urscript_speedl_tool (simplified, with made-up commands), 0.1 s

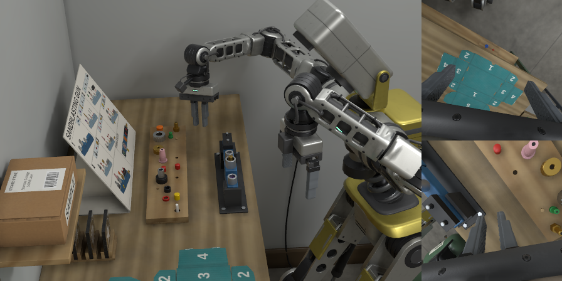R -64 1122 1829, 1 98 -22, -92 10 39, 19. L 162 889 1214, 0 100 0, 32 0 -95, 110. Camera 1244, -2 55 84, 100 3 0

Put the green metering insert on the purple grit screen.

right: speedl(in_tool([-0.029, 0.224, 0.077, -0.24, -0.27, 0.94]), a=5)
right: rq_move(211)
left: speedl(in_tool([0.000, 0.000, 0.000, 0.00, 0.00, 0.00]), a=5)
left: rq_move(0)
